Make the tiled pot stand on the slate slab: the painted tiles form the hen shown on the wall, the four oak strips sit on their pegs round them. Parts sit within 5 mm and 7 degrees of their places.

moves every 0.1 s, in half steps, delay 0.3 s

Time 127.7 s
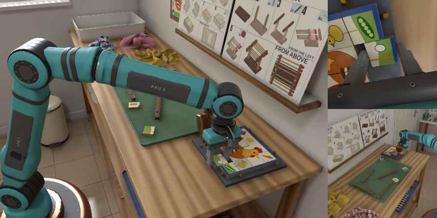C533 R545657413500600500407500463052

R500484500509500471500
R507490505506500479500
R516494509
R520496510
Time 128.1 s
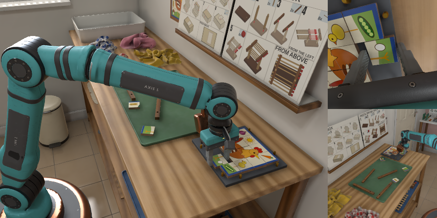C533 R545656413509599504408510463052

R520498508
R513496505
R507496505
hold
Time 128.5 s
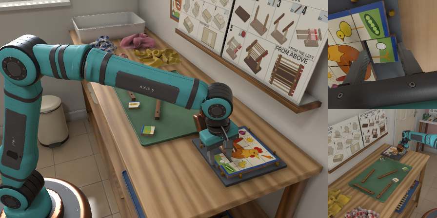C533 R548656414516599506408517464052

hold
hold
hold
R496480499
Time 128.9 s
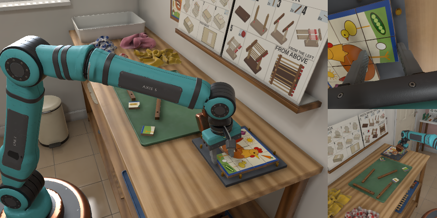C533 R549656414516599506408517464052

R491460501
R477442508498504506500
R456436523497508512500
R418444549495518517500
R382456573495526519500
